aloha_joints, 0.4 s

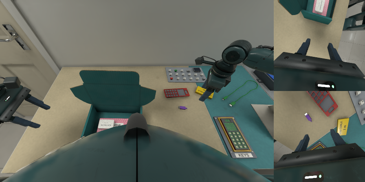R joints 76 66 -85 109 83 -83 -19, 424 -306 119, 0 3 -100, 89 -46 -1, 72. L joints 54 102 -67 127 113 -67 -73, 285 341 164, -1 -41 -91, -100 2 0, 60. Torso joints 417. Base. Head 0 52. Camera 104 0 538, 62 0 -79, 0 -100 0
[0.942, 1.785, -1.165, 2.208, 1.964, -1.170, -1.270, 0.54, 1.327, 1.144, -1.483, 1.896, 1.457, -1.451, -0.340, 0.66, 0.417, 0.000, 0.000, 0.000, 0.001, 0.908]

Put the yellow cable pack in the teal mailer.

[0.942, 1.785, -1.165, 2.208, 1.964, -1.171, -1.270, 0.54, 1.320, 1.063, -1.485, 1.502, 1.451, -1.437, -0.548, 0.71, 0.416, 0.000, 0.000, 0.000, 0.002, 0.908]
